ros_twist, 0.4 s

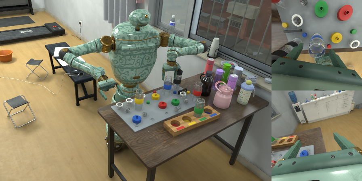R 558 -311 975, 92 25 -30, 26 -97 -1, 110. L 346 194 911, 1 1 -100, -3 -100 -1, 88. Base. Camera 1799 -671 1840, -78 32 -54, 34 94 6

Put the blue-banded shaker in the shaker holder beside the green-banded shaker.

right_twist: {linear: {x: 0.000, y: 0.000, z: 0.000}, angular: {x: 0.00, y: 0.00, z: 0.00}}
right_gripper: {position: 0.110}
left_twist: {linear: {x: 0.002, y: 0.002, z: -0.096}, angular: {x: 0.00, y: 0.00, z: 0.00}}
left_gripper: {position: 0.088}
cmd_vel: {linear: {x: 0.000, y: 0.000}, angular: {z: 0.000}}
